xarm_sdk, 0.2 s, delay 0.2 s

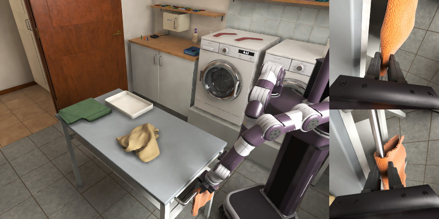R 428 -31 773, 20 -37 -91, -45 79 -42, 21. L 594 62 773, 20 -36 -91, -45 79 -41, 21. Base. Camera 1023 706 1727, -28 -80 -54, -95 32 2
right.set_servo_cartesian([428.0, -30.7, 772.6, -154.9, -0.3, -150.7])
right.set_gripper_position(189)
left.set_servo_cartesian([593.6, 61.9, 773.0, -155.5, -0.6, -150.5])
left.set_gripper_position(193)
base.move(0.0, 0.0, 0.0)

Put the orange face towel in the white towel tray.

right.set_servo_cartesian([425.4, -26.2, 782.9, -155.1, -0.1, -150.7])
right.set_gripper_position(138)
left.set_servo_cartesian([591.6, 65.6, 784.5, -155.3, -0.4, -150.5])
left.set_gripper_position(140)
base.move(0.1, 0.1, 0.0)
